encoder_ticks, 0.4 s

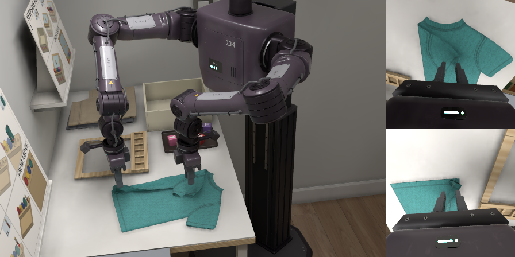R joints 100 23 -123 88 -61 10 3, 514 -124 57, 0 0 -100, -47 -88 0, 24. L joints 95 26 -111 116 -66 -2 -30, 360 47 70, -4 -8 -100, 47 88 -9, 24. Torso joints 733. Base. Camera 1280 1072 1096, -58 -63 -52, -71 70 -5
3189,2308,648,3050,1354,2161,2083,24,3125,2344,782,3366,1296,2021,1707,24,733,0,0,2048

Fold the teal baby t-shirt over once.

3188,2304,648,3047,1352,2162,2085,24,3125,2345,782,3366,1296,2021,1706,24,733,0,0,2048
